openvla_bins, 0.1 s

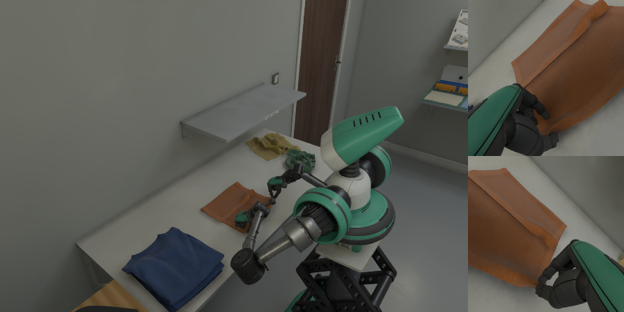R 209 210 1761, -2 83 56, -84 -32 44, 0, tips 15 36 125, 17 51 126, 6 45 63, -10 43 56, -22 42 51. L 59 353 1612, 2 85 53, 70 37 -62, 12, tips 16 -29 125, 15 -68 126, 6 -44 74, -10 -40 66, -21 -39 60. Base. Camera 1170, -2 -85 -53

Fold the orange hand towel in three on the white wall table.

128 128 128 128 128 128 0 128 128 128 128 128 128 128 128 128 128 128 128 128 128 128 128 128 128 128 128 128 10 128 127 128 128 129 128 128 128 128 128 128 128 128 128 128 128 128 128
